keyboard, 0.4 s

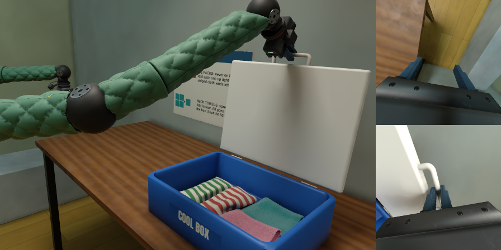R 328 15 917, 64 51 58, 38 -86 33, 12. L -721 378 1655, 0 100 1, -72 -1 70, 79. Camera 525, 1 27 96, 100 -3 0

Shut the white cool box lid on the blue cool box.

R> a5 r1 s4 x2 L> d1
